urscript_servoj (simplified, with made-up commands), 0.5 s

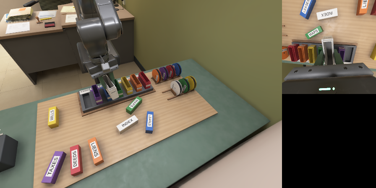R joints -1 32 94 7 52 -11, 517 -34 172, 5 9 -99, 14 -99 -8, 31. Torso joints 459. Base. Camera 942 -89 575, -59 31 -75, 42 91 4
servoj([-0.0233, 0.5554, 1.6344, 0.1166, 0.9029, -0.1901])
rq_move(183)
set_torso([0.459])
set_base([0.000, 0.000, 0.0000])

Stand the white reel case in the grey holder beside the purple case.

servoj([0.2478, 0.5261, 1.7299, 0.1767, 0.8505, -0.4061])
rq_move(190)
set_base([0.000, 0.000, 0.0002])
